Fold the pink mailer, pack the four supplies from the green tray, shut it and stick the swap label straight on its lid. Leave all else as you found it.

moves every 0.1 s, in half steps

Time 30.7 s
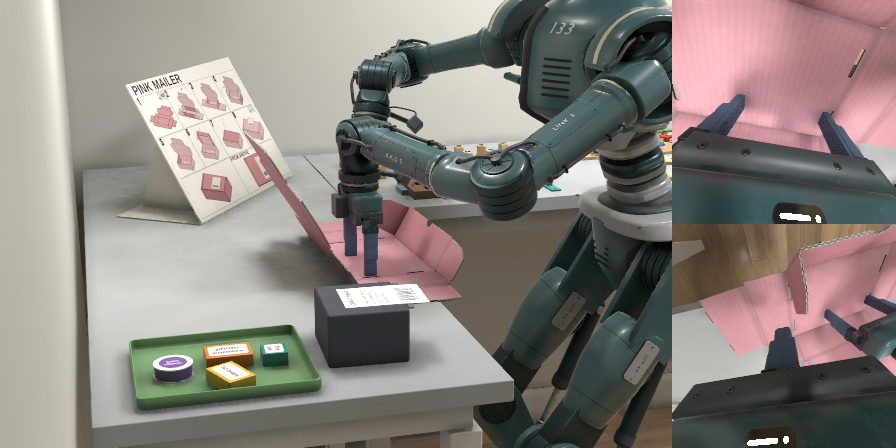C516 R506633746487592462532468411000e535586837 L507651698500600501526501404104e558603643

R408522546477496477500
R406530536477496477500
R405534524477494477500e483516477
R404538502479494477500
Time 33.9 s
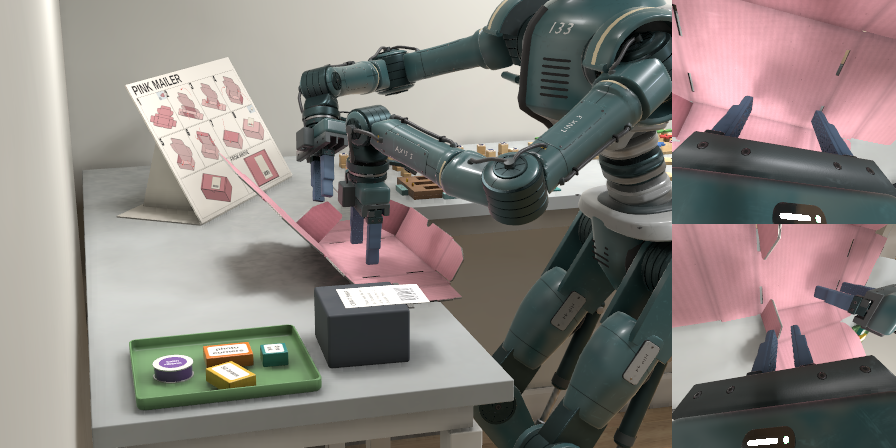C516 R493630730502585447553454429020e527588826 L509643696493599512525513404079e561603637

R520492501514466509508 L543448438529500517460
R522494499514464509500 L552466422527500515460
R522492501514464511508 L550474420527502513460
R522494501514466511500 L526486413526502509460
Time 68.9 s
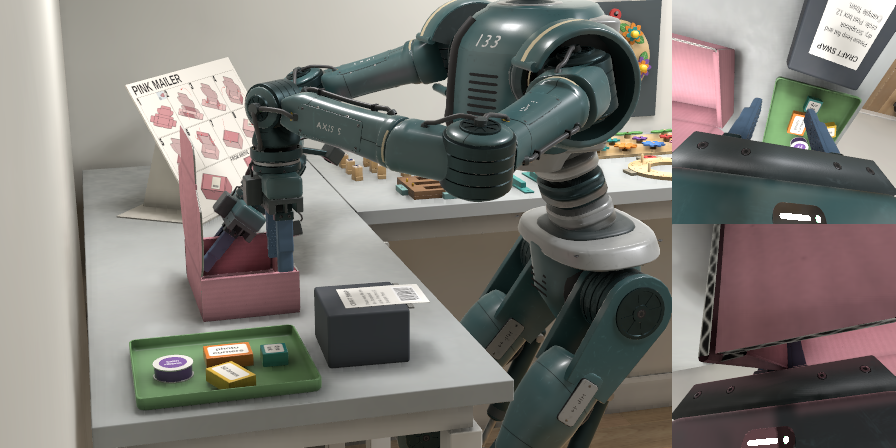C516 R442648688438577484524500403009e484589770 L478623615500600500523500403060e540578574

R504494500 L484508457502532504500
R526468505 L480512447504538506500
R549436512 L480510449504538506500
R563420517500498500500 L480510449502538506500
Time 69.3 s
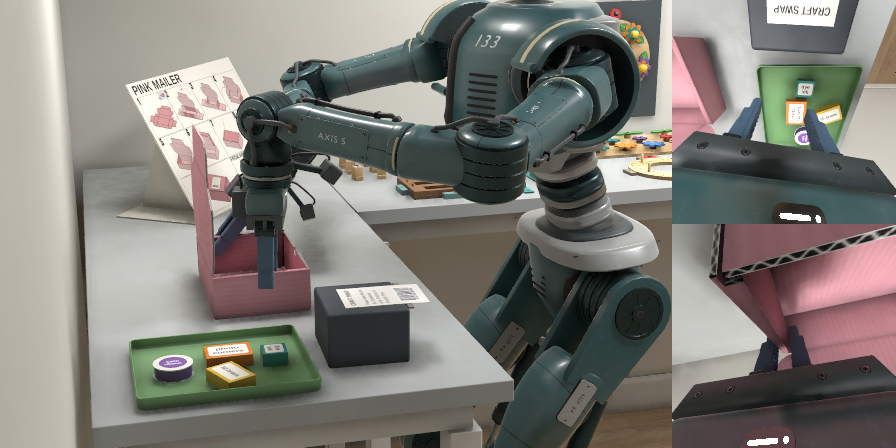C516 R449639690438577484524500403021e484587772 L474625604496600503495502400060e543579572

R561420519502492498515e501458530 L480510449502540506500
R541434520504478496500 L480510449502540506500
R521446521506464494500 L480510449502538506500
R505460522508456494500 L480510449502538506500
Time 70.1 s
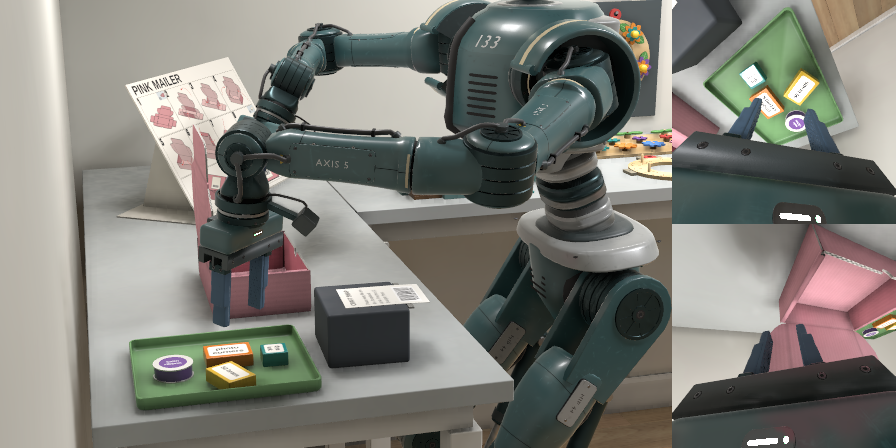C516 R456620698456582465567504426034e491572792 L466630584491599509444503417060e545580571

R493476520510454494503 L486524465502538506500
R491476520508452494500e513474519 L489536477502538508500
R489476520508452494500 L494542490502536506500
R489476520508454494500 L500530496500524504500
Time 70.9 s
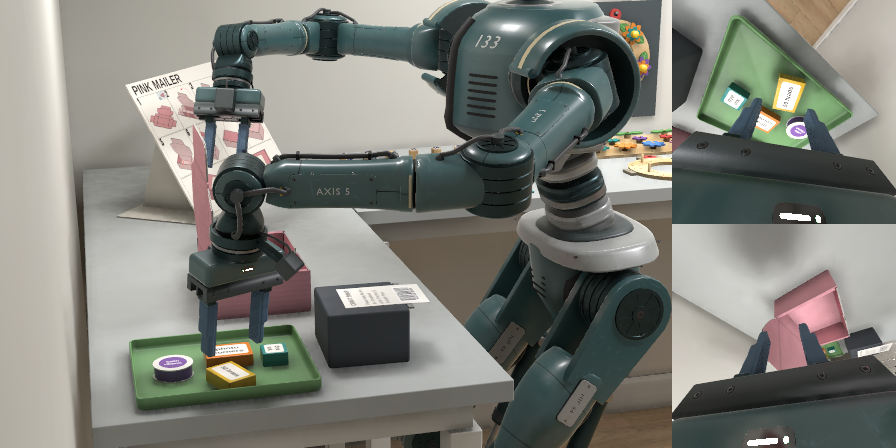C516 R451610706491590457599503486041e493566795 L464638578489598514421500439060e545583572

R485478517510452494503
R485478515510452494500
R487480515508458494500
R492486510504474496500
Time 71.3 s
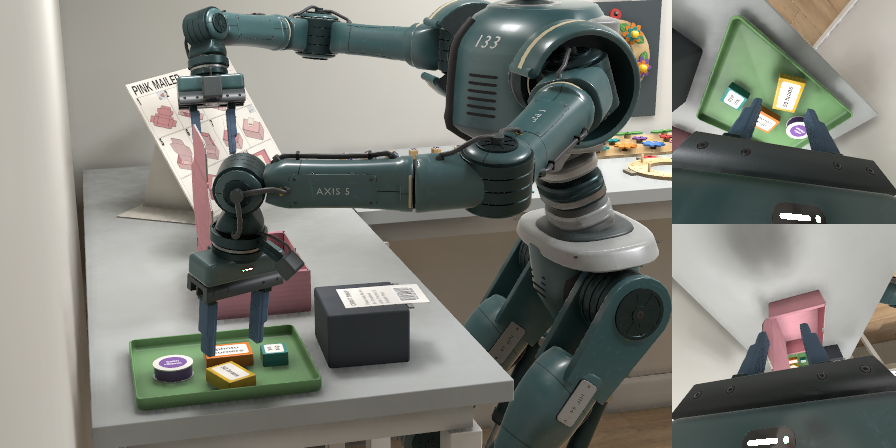C516 R448605710510592463598498522044e489564789 L464638578489599514421500439060e545583572

R498494504502490500500
R500500500
hold
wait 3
R500500502
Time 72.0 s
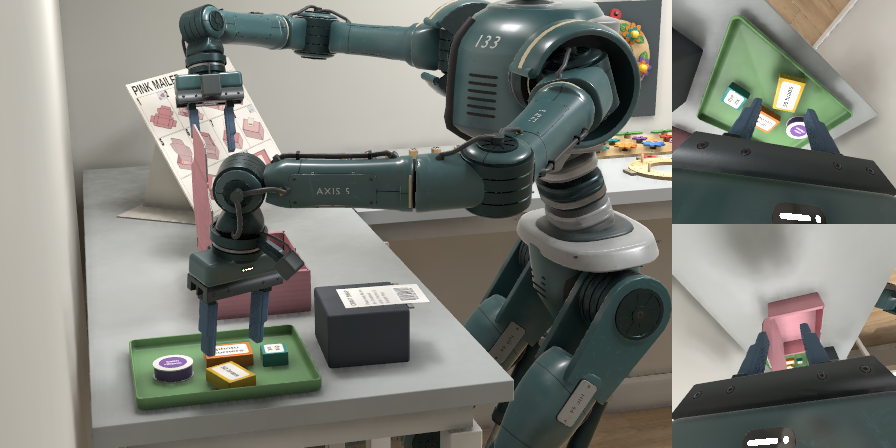C516 R448604710510593464597498524044e489564788 L464638578489599514421500439060e545583572

L500498502
hold
L498500500
hold
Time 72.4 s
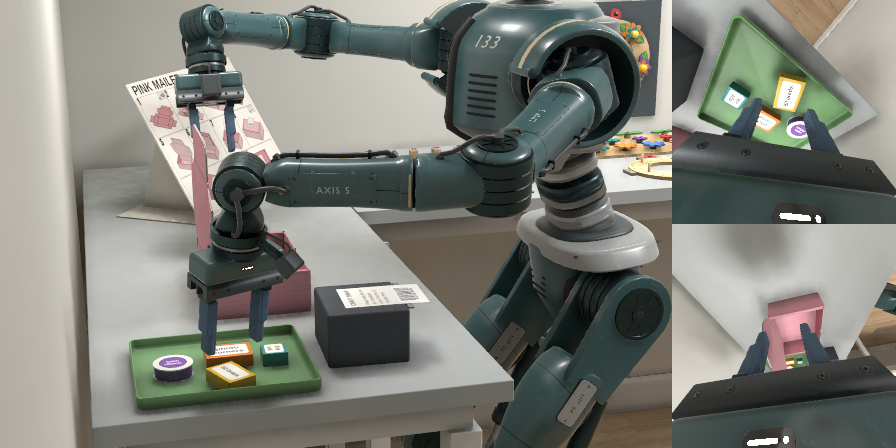C516 R447604711510593464597498524044e489564788 L464638579489599514421500439060e545583572

L498514498e496500502
L498538494e496506504
L498554492
L498554496502498500500
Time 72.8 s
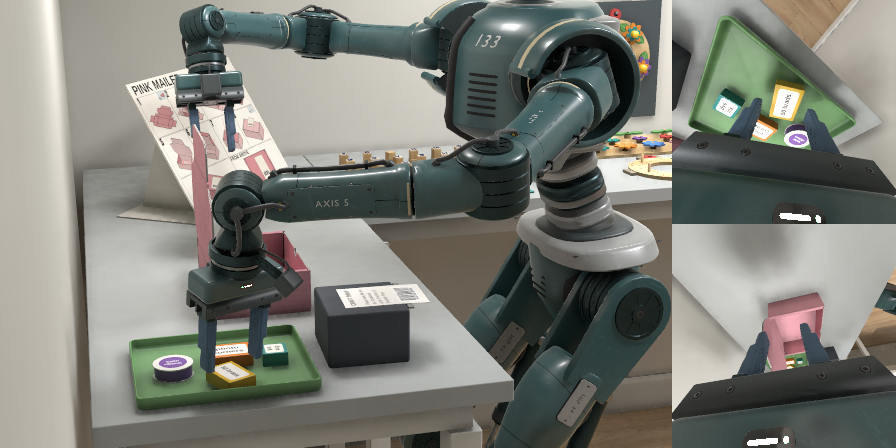C516 R447604711510593464597498524044e489564788 L463645577489599514421500439060e544584573

L498538500
L500518502500500500500
hold
hold
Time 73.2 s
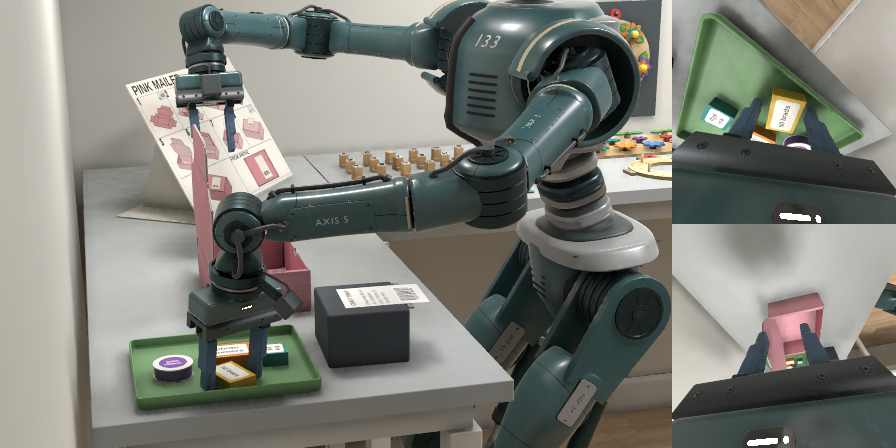C516 R447604711510593464597498524044e489564788 L463650578489598514421500439060e544586573

L500500498500500500497
hold
L500498500500500500497
hold
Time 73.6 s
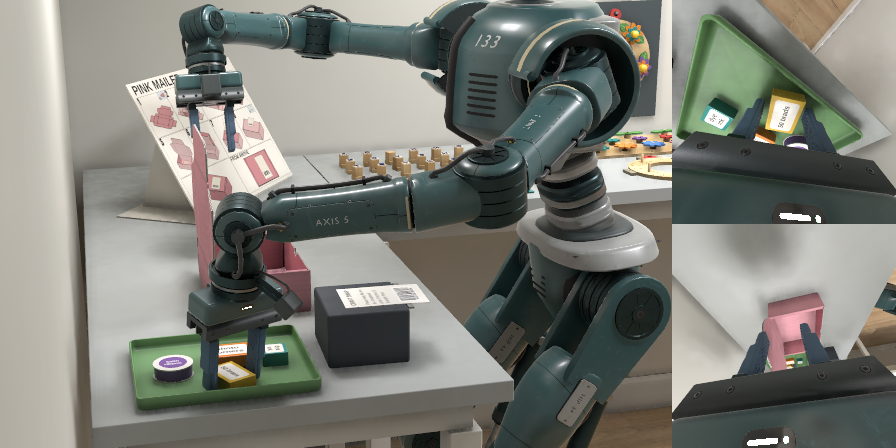C516 R447604711510593464597498524044e489564788 L463650577489598514421500439054e544586573

L500500500500500500497
hold
L500500500500500500497
hold
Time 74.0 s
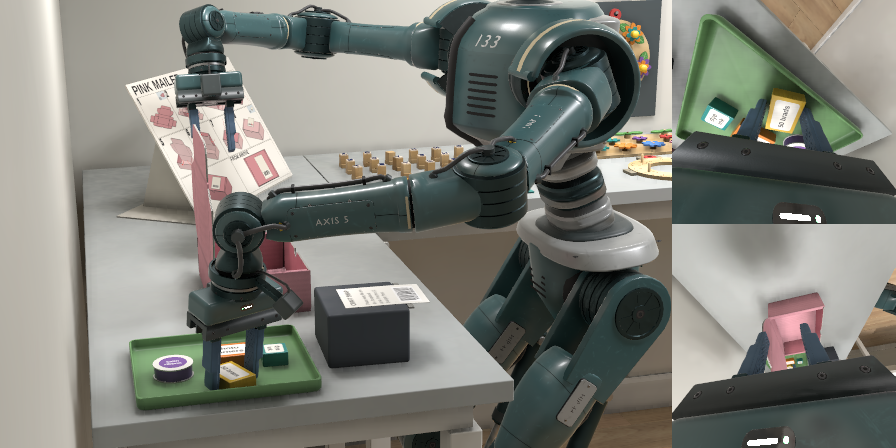C516 R447604711510593464597498524044e489564788 L463649577489598514421500439048e544586573

L500500500500500500497
hold
L500500500500500500497
hold
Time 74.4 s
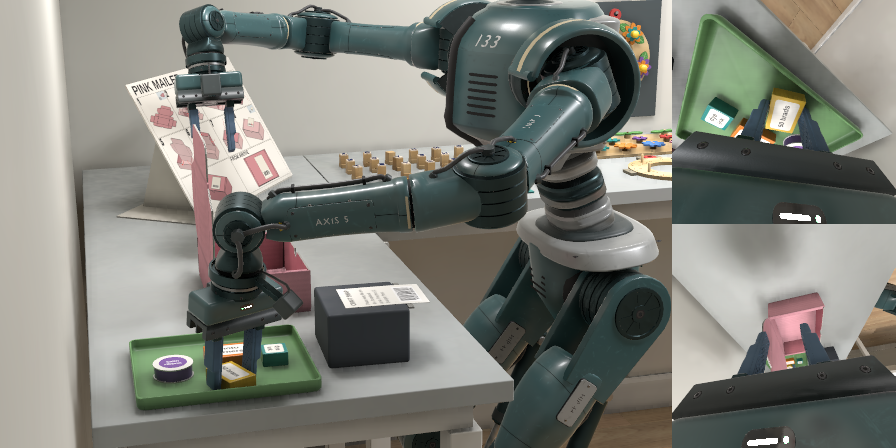C516 R447604711510593464597498524044e489564788 L463649577489598514421500439042e544586573

L500500500500500500497
hold
L500500500500500500497
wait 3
L500456500500484500500
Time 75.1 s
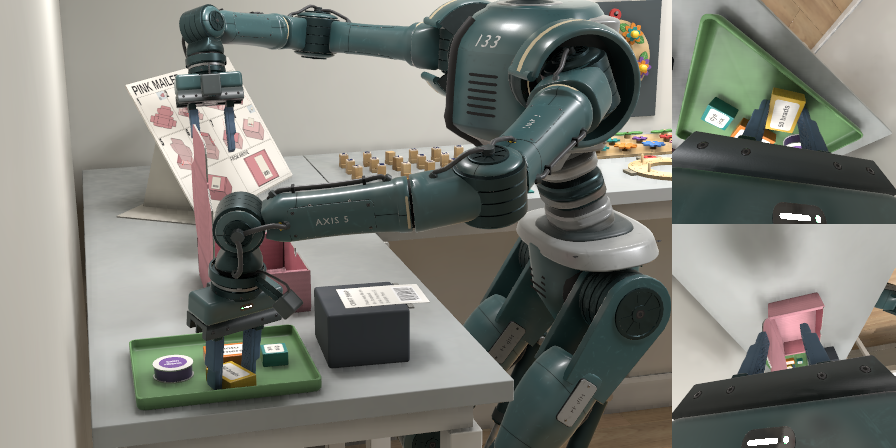C516 R447604711510593464597498524044e489564788 L463649577489598514421500439040e544586573

L502416504500470500500
R502500500 L503406518500464500500
L508428536500464500500
L511454563500464500500
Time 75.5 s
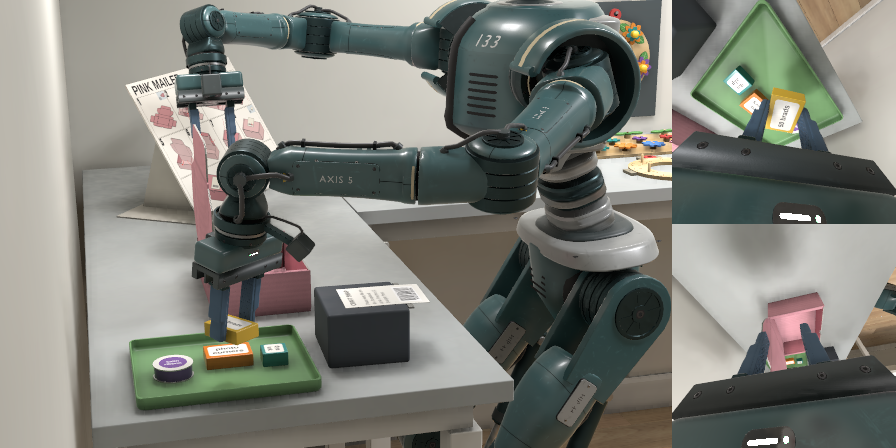C516 R448604710510593464597498524044e489564788 L464633581486598511438500422040e547581570

L516476585500464500500e506490494
L519490599500464500500
L519492601500464500500
L515494603502464500500
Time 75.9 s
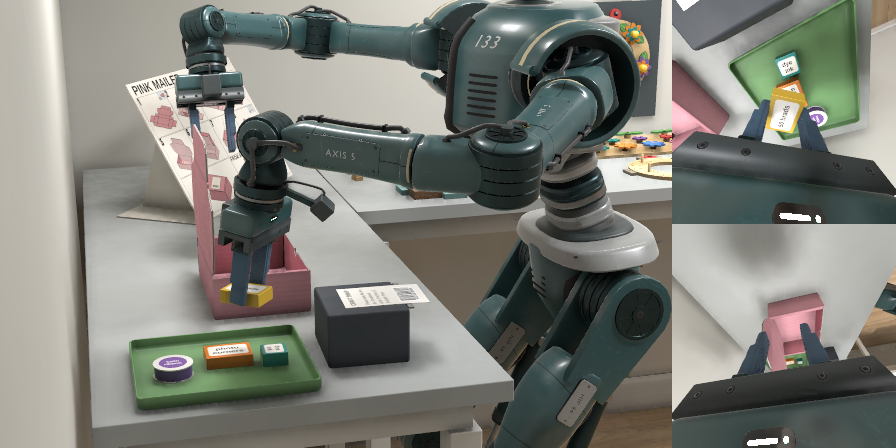C516 R448605711510593464597498524044e489564788 L468629601484598506461499408040e547580570

L511494603502464500500
L501496604500464500500
L489496604500464500500
L481496601502464500500e436500551
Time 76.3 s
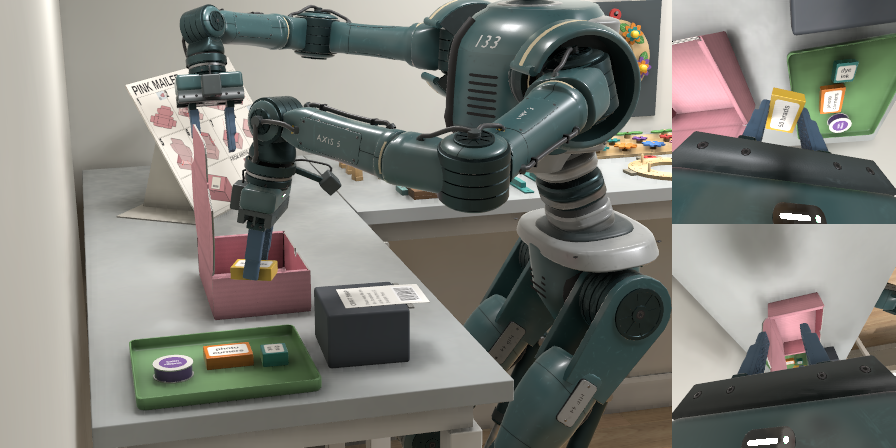C516 R448604710510593464597498524044e489564788 L468628624482598502486500401040e537582577

L479498599502464498500
L477498601502464500500
L480504597500468500500
L478522579500472500500
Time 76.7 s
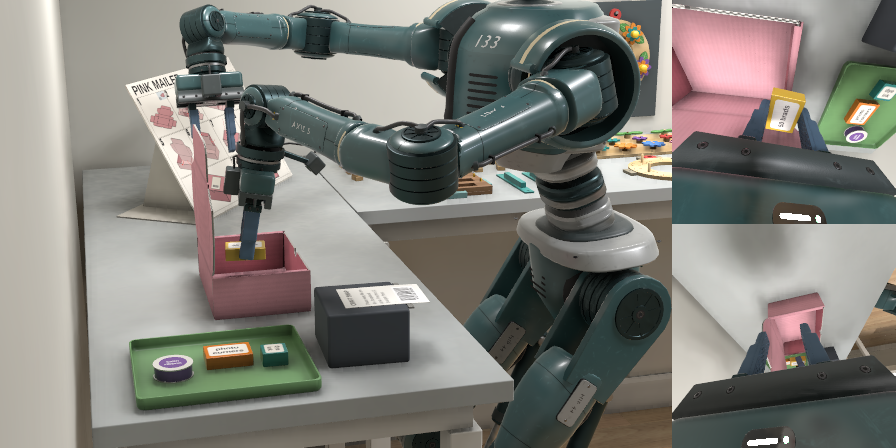C516 R448604710510593464597498524044e489564788 L464628645483599498512500401040e523583591

L479544557500478500500
L483558531
L488562509500496502500
L490558500
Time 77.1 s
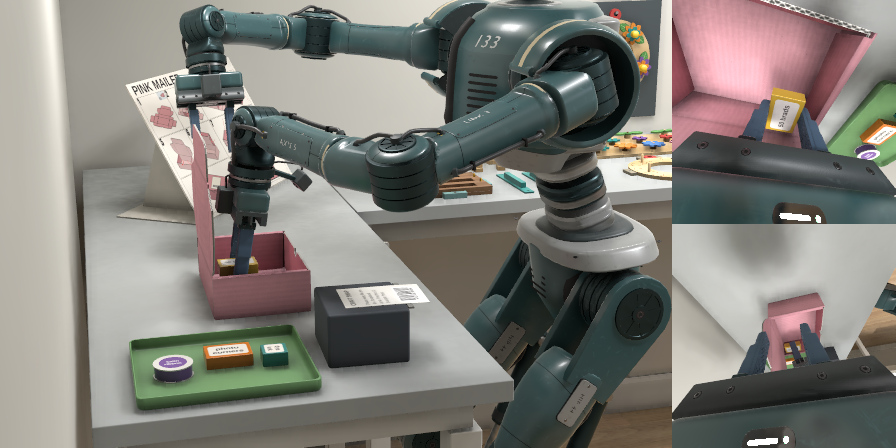C516 R448604710510593464597498524044e489564788 L460639653483599496522500403040e519589599

L492552498
L492544498
L492538498500500500511
L496522500
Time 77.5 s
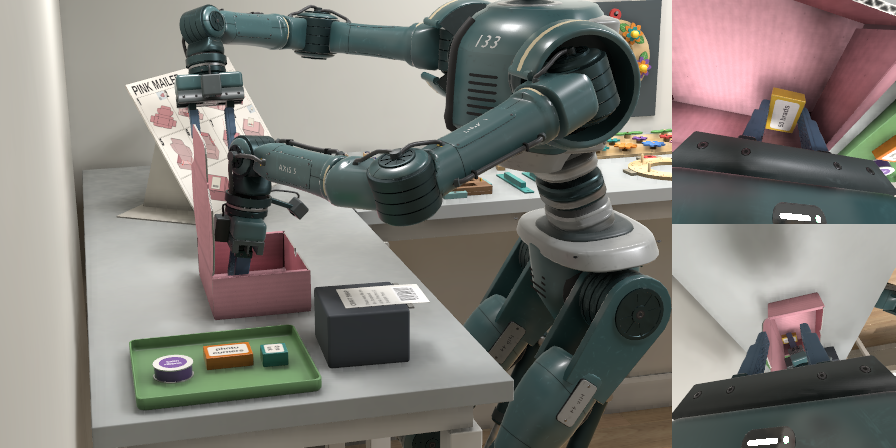C516 R448604710510593464597498524044e489564788 L458649652483598496522500403040e520593601

hold
hold
hold
hold
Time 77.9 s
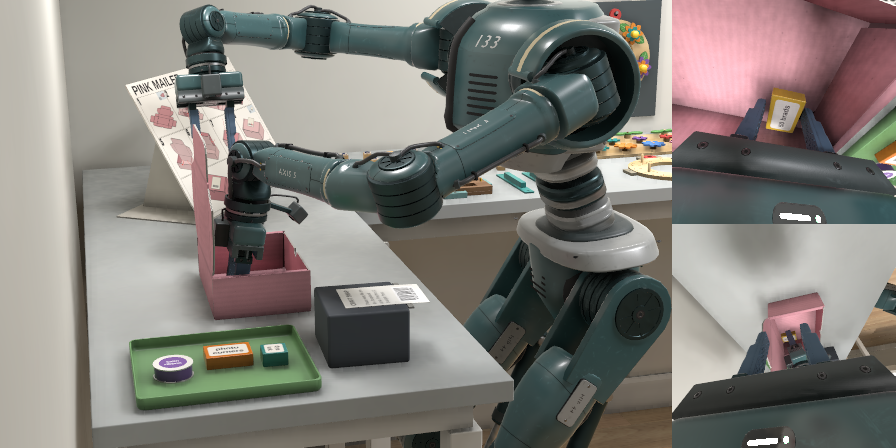C516 R448604710510593464597498524044e489564788 L458650652483598496522500403051e520594601

L508454502e496474490
L516408501e495452480
L521394485
L524412465500500500504
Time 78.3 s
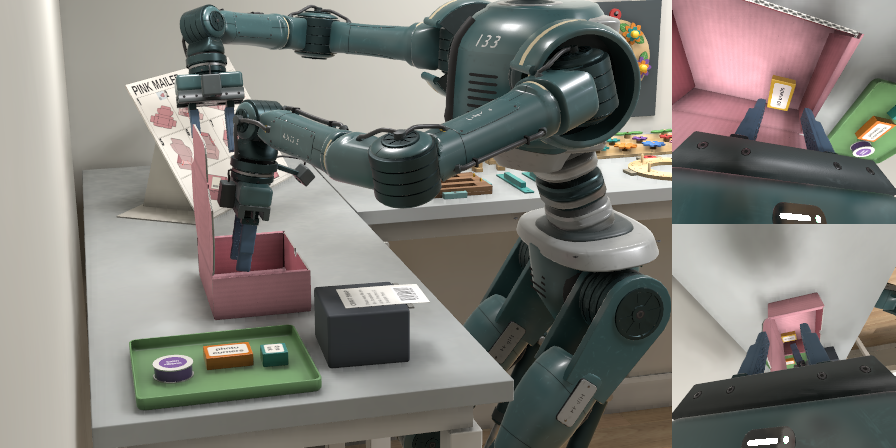C516 R448604711510593464597498524044e489564788 L462632650483598496522500403051e520586597

L525446431
L524478405500502498503
L525498393
L523502391
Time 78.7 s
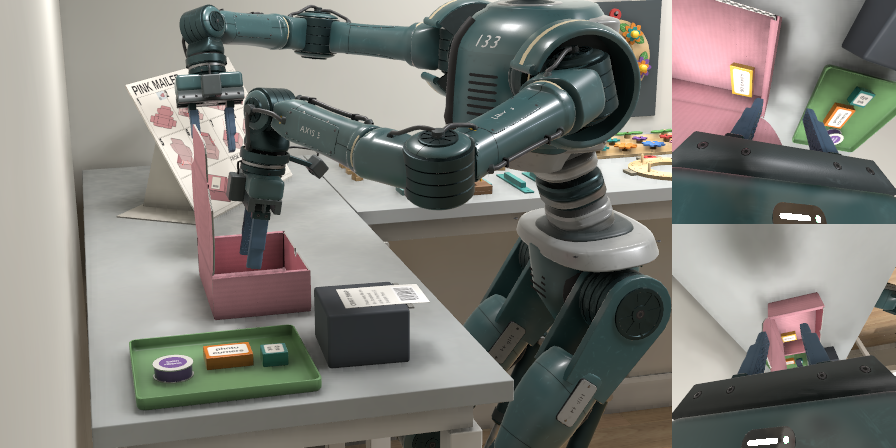C516 R448605710510593464597498524044e489564788 L467627631483598497522500402057e529583584

L515504389
L507506388500500500505e556488453
L487510393
L467516400500502500503
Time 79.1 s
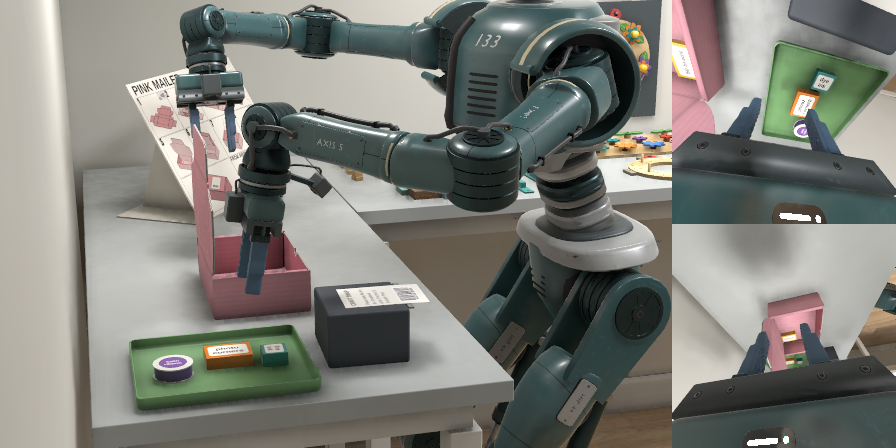C516 R448604710510593464597498524044e489564788 L466629607483598497521501402065e541581574

L464542420
L471560443
L483544469
hold
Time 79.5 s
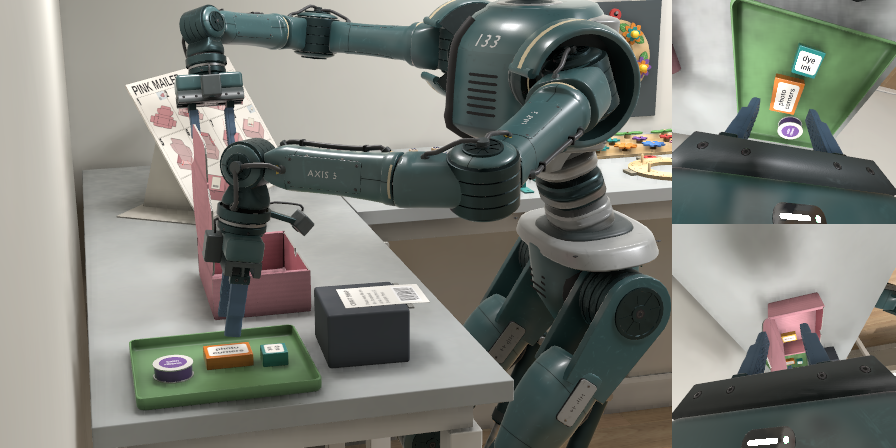C516 R448605710510593464597498524044e489564788 L461638597483599497520501402065e542584574

L498500500
hold
L500504500
L498524500
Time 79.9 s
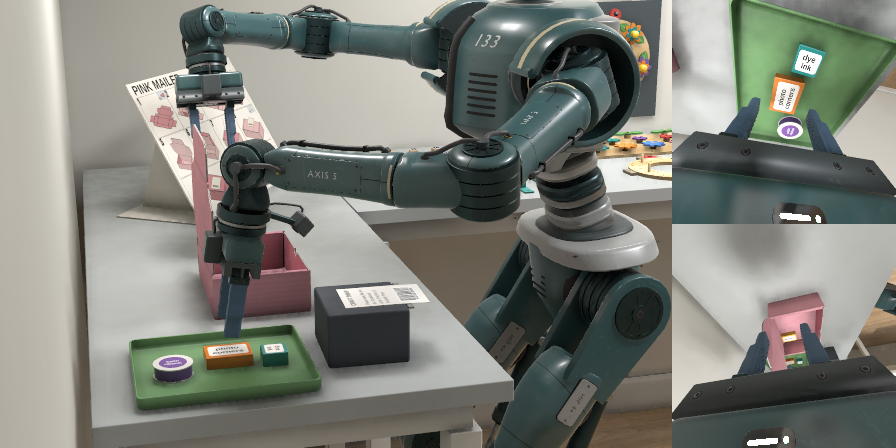C516 R448604710510593464597498524044e489564788 L461639597483598497521501402065e542585574

L498546500498502500500
L498556500
L500548498
L502528500
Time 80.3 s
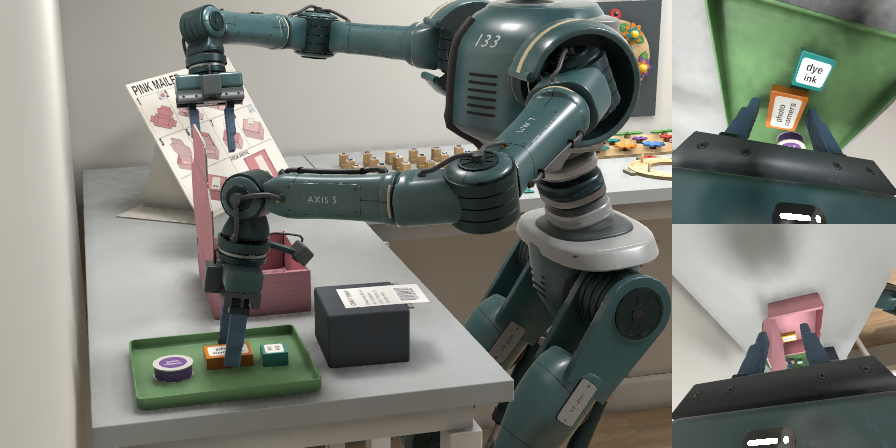C516 R448604710510593464597498524044e489564788 L461649596483598496520500402065e541589576

hold
hold
L500500500500500500497
hold
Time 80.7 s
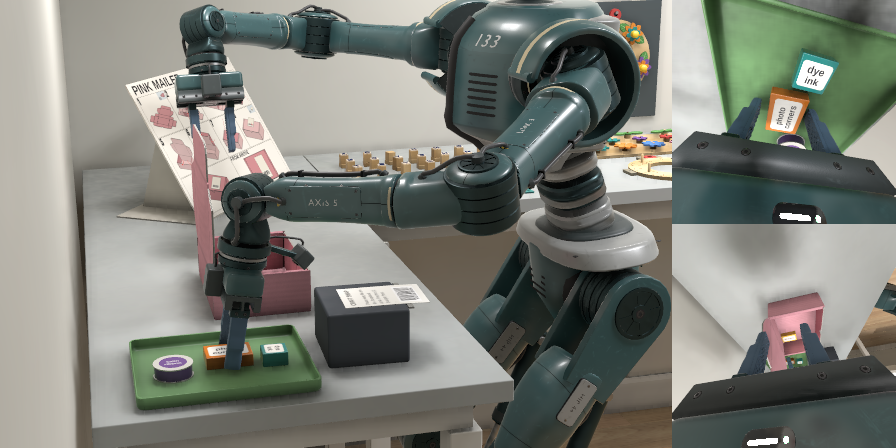C516 R448604710510593464597498524044e489564788 L461650597483598496520500402062e542589576

L500500500500500500497
hold
L500500500500500500497
hold
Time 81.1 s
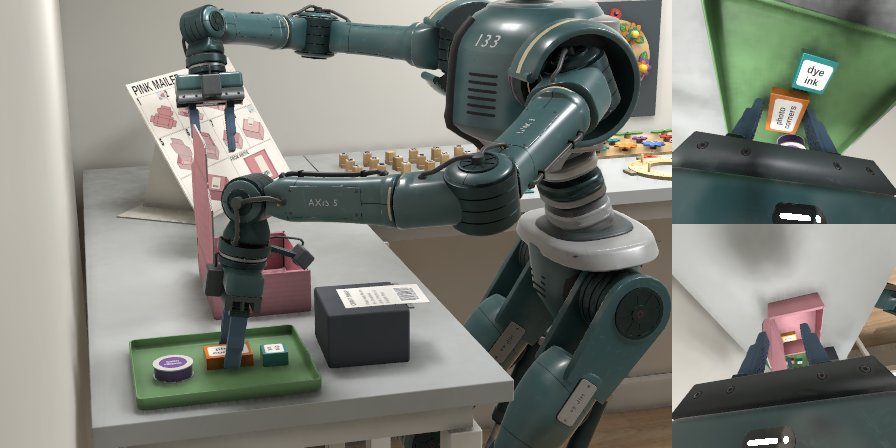C516 R448604710510593464597498524044e489564788 L461650597483598496520500402056e542589576

L500500500500500500497
hold
L500500500500500500497
hold
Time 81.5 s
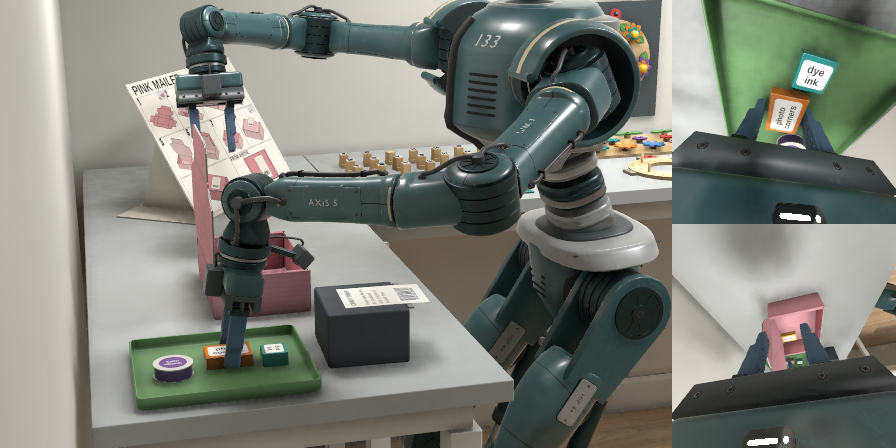C516 R448604710510593464597498524044e489564788 L461650597483598496520500402050e542589576

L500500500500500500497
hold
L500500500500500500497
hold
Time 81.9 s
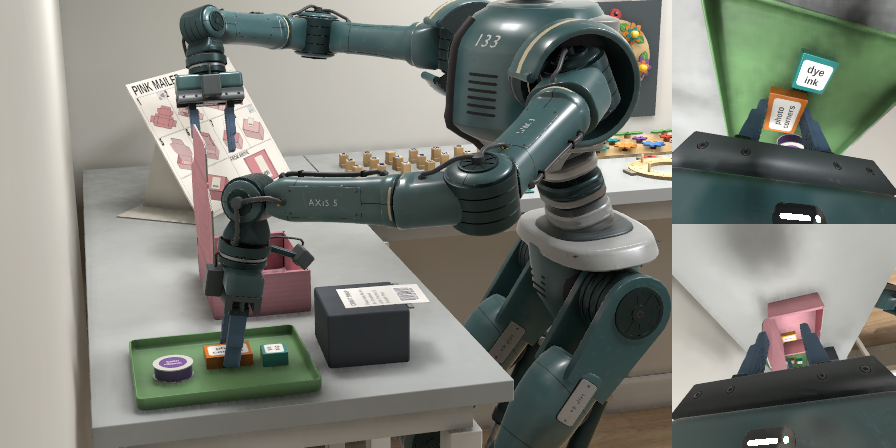C516 R448604710510593464597498524044e489564788 L461650597483598496520500402044e542589576

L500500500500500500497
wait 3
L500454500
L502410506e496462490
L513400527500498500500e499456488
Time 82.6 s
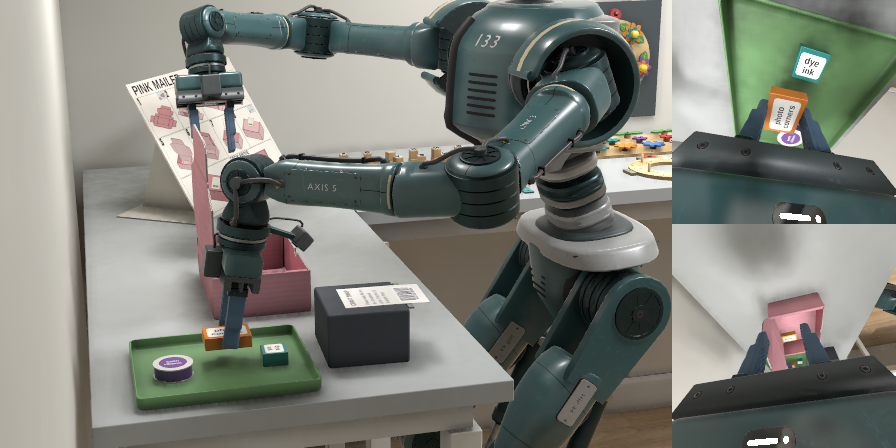C516 R448605710510593464597498524044e489564788 L461640597483598496520500402044e541585574

L528422549
L537452574
L538476594
L521492605
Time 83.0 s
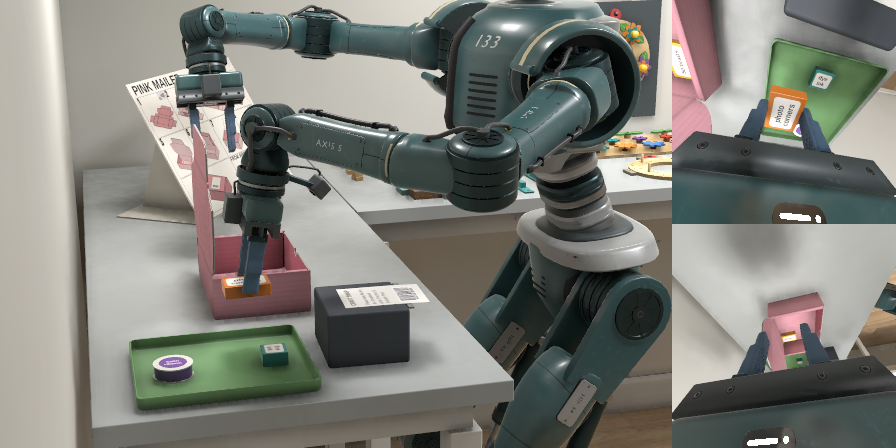C516 R448604710510593464597498524044e489564788 L468628612483598496520499402044e540582574

L501496606
L487498608
L481498609e437498559
L479500609500498500500
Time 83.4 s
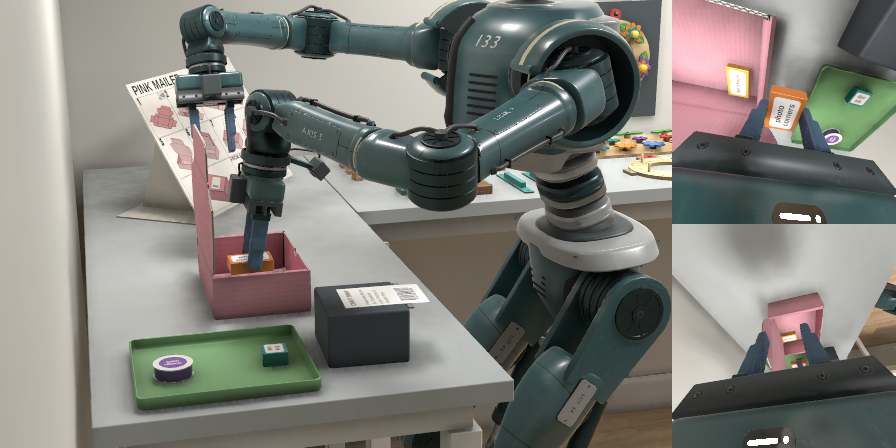C516 R448604710510593464597498524044e489564788 L467628632483599496520499402044e528583585

L477498607
L477500607
L477498607
L479498609
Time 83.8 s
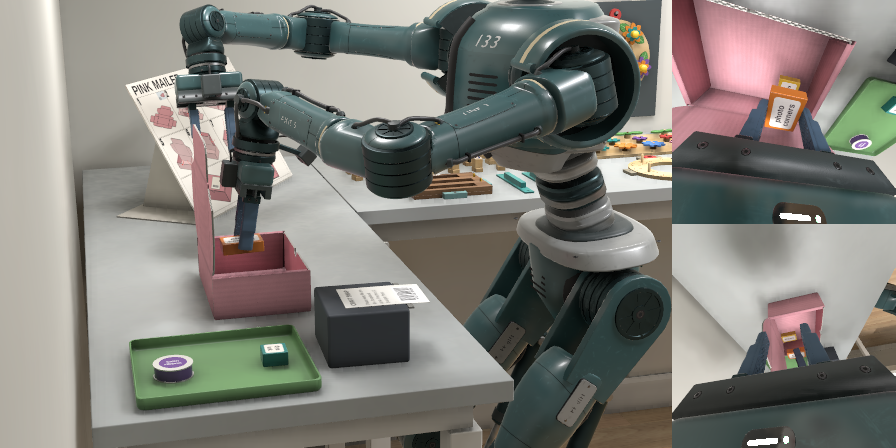C516 R448604710510593464597498524044e489564788 L461628658484599496521499402044e516583602

L479502605
L478520591
L479540569e483508565
L482556539
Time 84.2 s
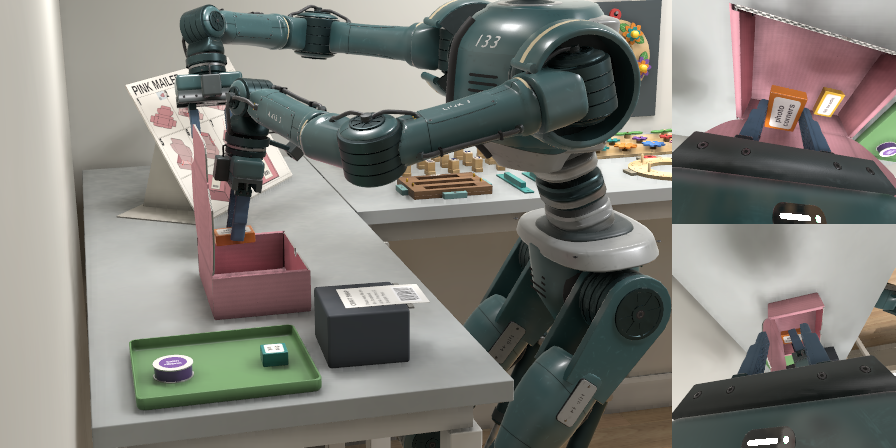C516 R448604711510593464597498524044e489564788 L457630676484599496521499402044e510584620

L485564513
L488564499
L490556496
L492546498
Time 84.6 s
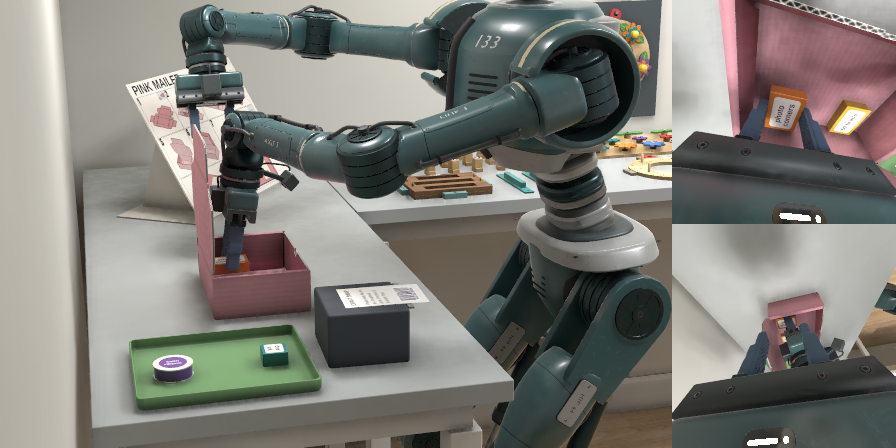C516 R448604710510593464597498524044e489564788 L454643679484599496521499402044e510590623

L494540498500500500511
L496524498
hold
hold
